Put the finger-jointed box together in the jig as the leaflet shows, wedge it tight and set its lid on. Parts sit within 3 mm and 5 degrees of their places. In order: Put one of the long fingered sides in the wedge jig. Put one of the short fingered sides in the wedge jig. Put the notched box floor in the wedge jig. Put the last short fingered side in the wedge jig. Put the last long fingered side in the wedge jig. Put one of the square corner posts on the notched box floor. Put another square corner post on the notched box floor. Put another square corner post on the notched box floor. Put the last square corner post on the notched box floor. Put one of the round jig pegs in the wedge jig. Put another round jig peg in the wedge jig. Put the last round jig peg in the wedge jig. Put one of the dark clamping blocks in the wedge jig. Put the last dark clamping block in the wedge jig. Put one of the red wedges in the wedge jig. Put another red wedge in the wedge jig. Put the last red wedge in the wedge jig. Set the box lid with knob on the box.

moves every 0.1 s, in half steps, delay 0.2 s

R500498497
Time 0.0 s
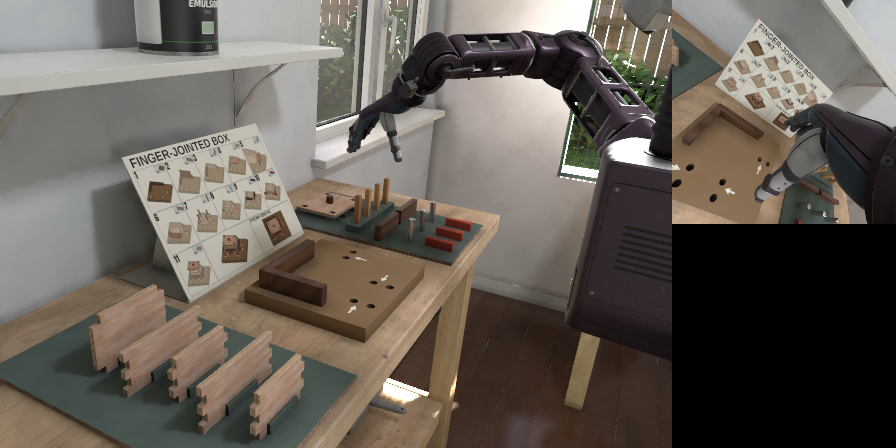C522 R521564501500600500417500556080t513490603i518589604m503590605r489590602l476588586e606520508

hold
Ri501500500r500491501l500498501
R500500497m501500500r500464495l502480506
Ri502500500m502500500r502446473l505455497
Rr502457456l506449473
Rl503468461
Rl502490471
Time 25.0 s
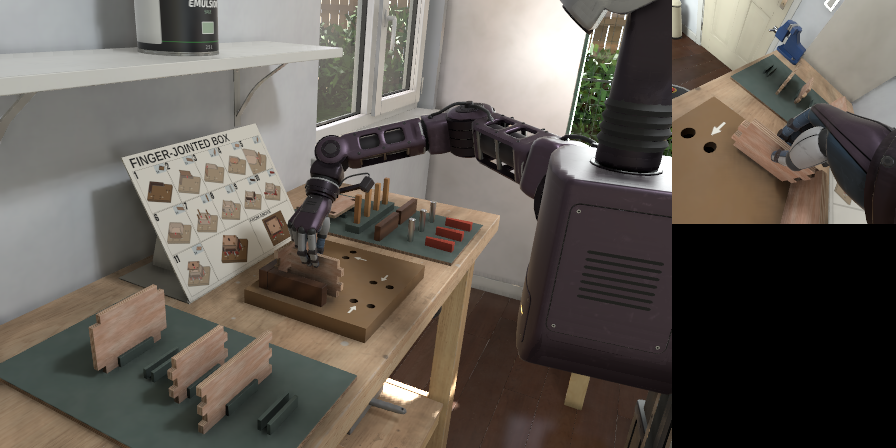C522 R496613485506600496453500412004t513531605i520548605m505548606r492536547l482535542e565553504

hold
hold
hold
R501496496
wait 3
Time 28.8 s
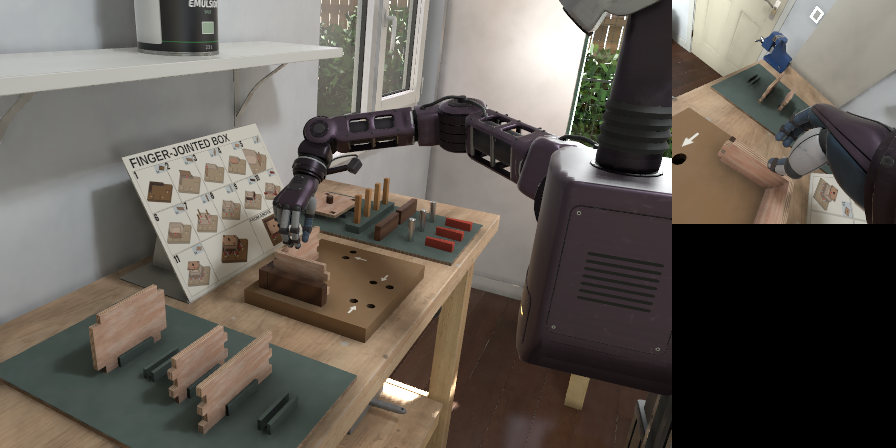C522 R488601483504599491451494413023t513521605i520557605m505557606r492533554l482533548e560550502

R457490461510536485500
R455490460510536485500
R454492458510536485500
R454492458510538485500
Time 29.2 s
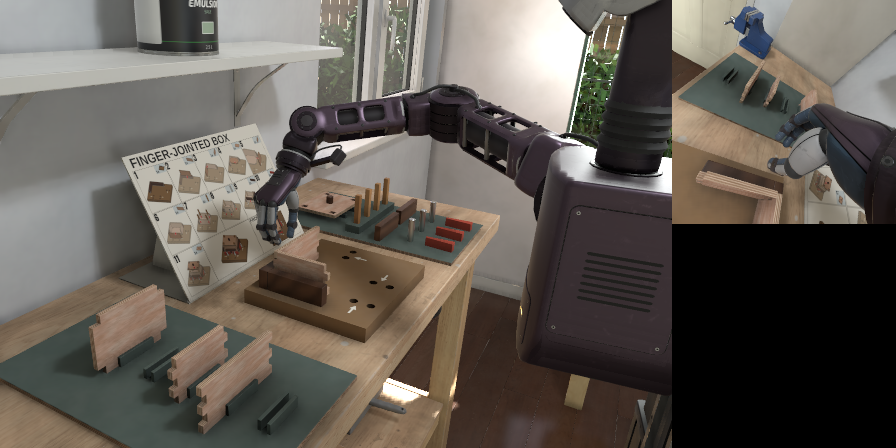C522 R480598477512599495433504426023t513521605i520557605m505557606r492533556l482533550e555545499

R455492460510538485500e451466464
R455492460510538485500e451464458
R454492461510538487500e451468455
R451496458509538489500e450476451
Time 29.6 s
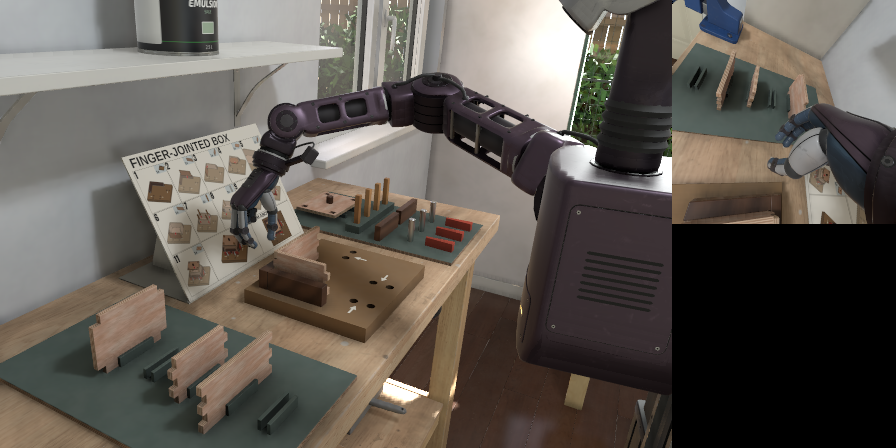C522 R470597469523597497416518449023t513521605i520557605m505557606r492533556l482533550e543537491

R448498458507538493500
R447500457506540497500
R444502457503540503500e460502458
R443506458501540507500e465506461
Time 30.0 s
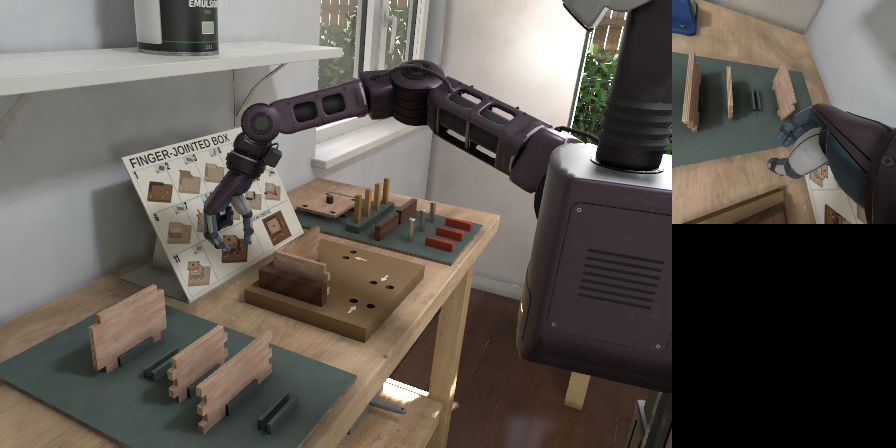C522 R460597461528596495407526473023t513521605i520557605m505557606r492533556l482533550e533534481

R443510458500540511500e469512466
R443510458500540514500e468508461
R443512458500540517500e467510460
R444512460500538517500e468512459
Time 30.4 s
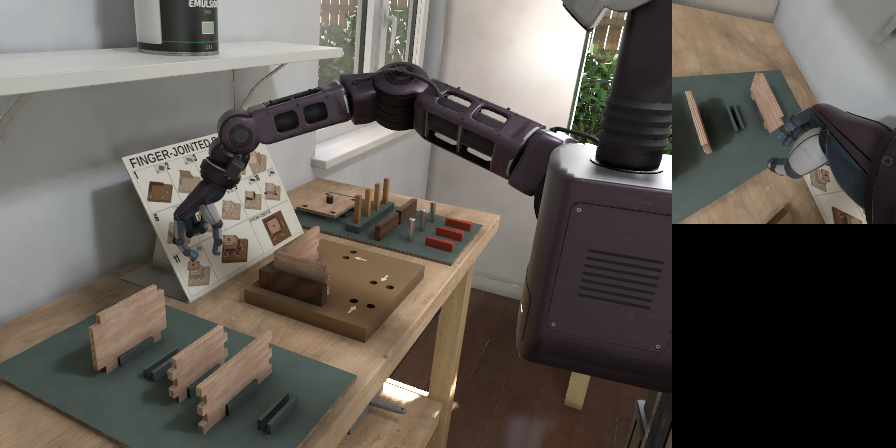C522 R448598453520597488402520499023t513521605i520557605m505557606r492533556l482533550e526535473

R444514460500538517500e468516456
R444512460500538517500e468522453
R444512460500538517500e470530451
R444512460500538517500e470540449
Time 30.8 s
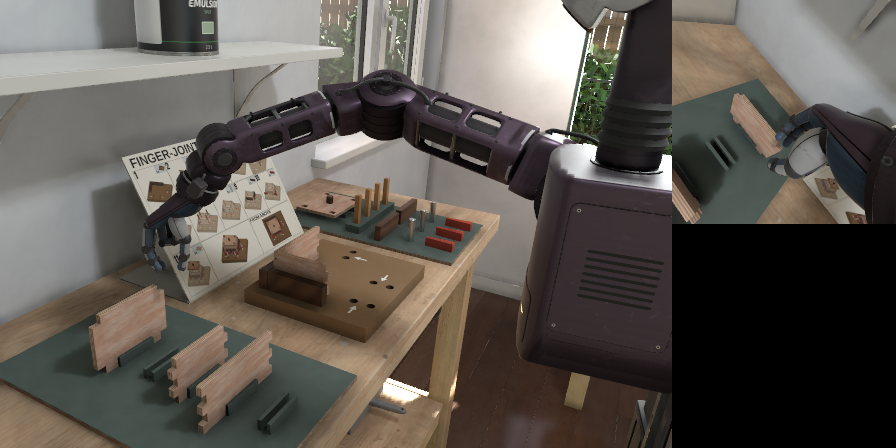C522 R437601446506599485403510524023t513521605i520557605m505557606r492533556l482533550e520538465

R451512464500532514500e472540449
R462510473500524511500e479532456
R478506483500516508500e485520470
Re493510487
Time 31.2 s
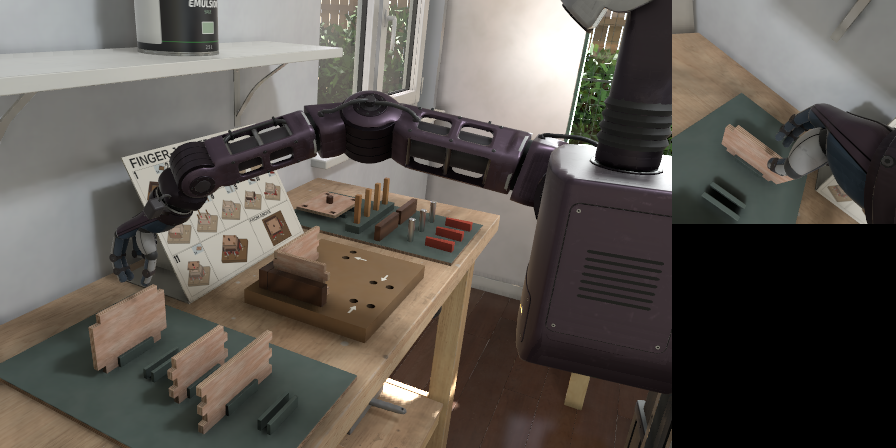C522 R426603439494599484410502544023t513521605i520557605m505557606r492533556l482533550e514546455

hold
hold
hold
hold
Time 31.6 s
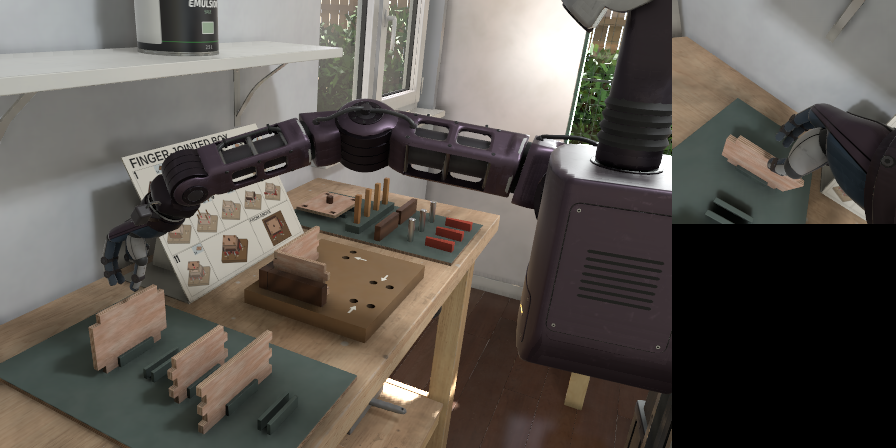C522 R425604439491598484412500547023t513521605i520557605m505557606r492533556l482533550e514547454

hold
R503508497t500497500i500503500m500503500
R501520496
R501536496t500498500
R501544496
R503542497
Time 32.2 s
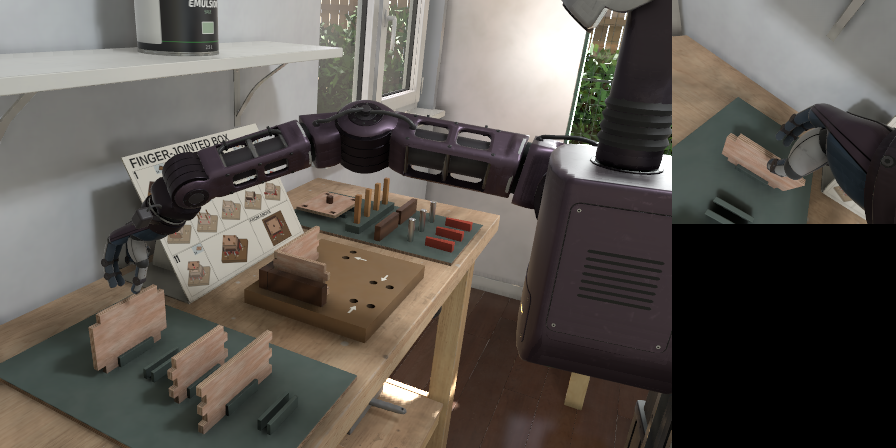C522 R425606438491598484412500547028t512519605i520560605m505560606r492533556l482533550e513549453

R503532497
R503516497
R501506499
hold
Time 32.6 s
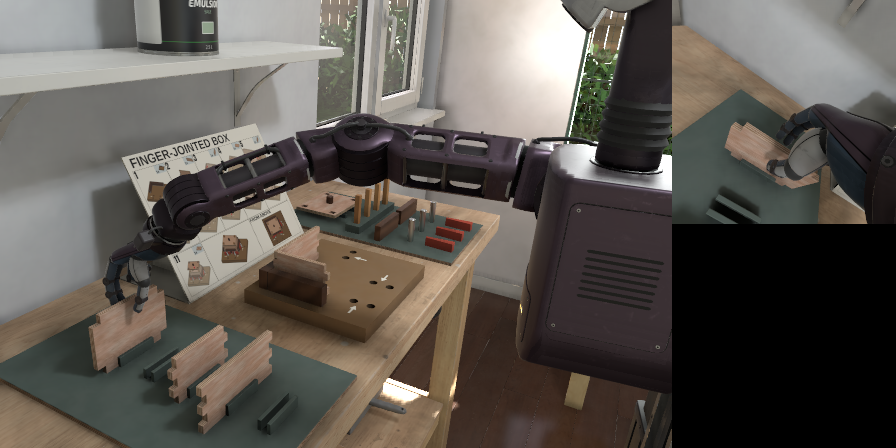C522 R425614438491598484412500547029t512519605i520560605m505560606r492533556l482533550e513553453

hold
hold
Rt500506500i500495500m500494500
hold
Rt500506500i500495500m500494500
